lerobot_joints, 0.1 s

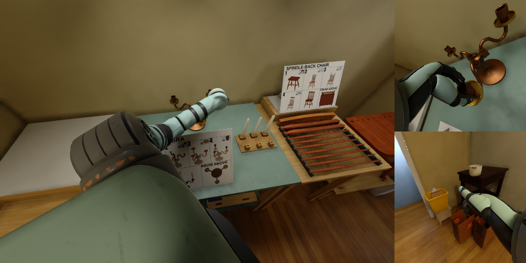R joints -28 44 44 99 55 -53 89, 278 -707 337, 74 6 -67, 8 -100 0, 0, tips 54 81 67, 19 68 88, 4 70 94. L joints 16 36 0 81 44 -130 141, 404 531 203, 1 2 -100, 21 -98 -2, 34, tips 12 -16 105, 20 -63 105, 6 -62 106. Torso joints 419. Base. Head 54 50. Camera 38 62 787, 37 52 -77, 81 -59 0
{"right_j1.pos": -27.6, "right_j2.pos": 44.1, "right_j3.pos": 44.0, "right_j4.pos": 98.7, "right_j5.pos": 55.3, "right_j6.pos": -53.4, "right_j7.pos": 89.1, "right_grip.pos": 0, "right_thumb_x.pos": 54.4, "right_thumb_y.pos": 80.5, "right_thumb_z.pos": 67.3, "right_index_x.pos": 19.0, "right_index_y.pos": 67.9, "right_index_z.pos": 88.1, "right_middle_x.pos": 4.2, "right_middle_y.pos": 70.4, "right_middle_z.pos": 93.7, "left_j1.pos": 16.5, "left_j2.pos": 36.2, "left_j3.pos": 0.3, "left_j4.pos": 81.5, "left_j5.pos": 44.3, "left_j6.pos": -130.2, "left_j7.pos": 141.3, "left_grip.pos": 42, "left_thumb_x.pos": 12.1, "left_thumb_y.pos": -16.1, "left_thumb_z.pos": 104.8, "left_index_x.pos": 19.6, "left_index_y.pos": -62.6, "left_index_z.pos": 105.5, "left_middle_x.pos": 5.8, "left_middle_y.pos": -62.3, "left_middle_z.pos": 105.8, "t1.pos": 418.9, "forward.pos": 0.0, "left.pos": 0.0, "turn_left.pos": 0.0, "pan.pos": 54.0, "tilt.pos": 50.0}

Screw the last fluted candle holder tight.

{"right_j1.pos": -27.5, "right_j2.pos": 44.1, "right_j3.pos": 44.0, "right_j4.pos": 98.7, "right_j5.pos": 55.3, "right_j6.pos": -53.4, "right_j7.pos": 89.1, "right_grip.pos": 0, "right_thumb_x.pos": 54.0, "right_thumb_y.pos": 80.8, "right_thumb_z.pos": 67.1, "right_index_x.pos": 19.1, "right_index_y.pos": 68.0, "right_index_z.pos": 88.1, "right_middle_x.pos": 4.3, "right_middle_y.pos": 70.1, "right_middle_z.pos": 93.8, "left_j1.pos": 16.5, "left_j2.pos": 36.1, "left_j3.pos": 0.3, "left_j4.pos": 81.4, "left_j5.pos": 44.3, "left_j6.pos": -130.2, "left_j7.pos": 141.3, "left_grip.pos": 40, "left_thumb_x.pos": 12.7, "left_thumb_y.pos": -18.3, "left_thumb_z.pos": 104.8, "left_index_x.pos": 19.6, "left_index_y.pos": -60.5, "left_index_z.pos": 105.5, "left_middle_x.pos": 5.8, "left_middle_y.pos": -59.7, "left_middle_z.pos": 105.8, "t1.pos": 418.9, "forward.pos": -0.2, "left.pos": 0.0, "turn_left.pos": 0.0, "pan.pos": 53.9, "tilt.pos": 50.0}
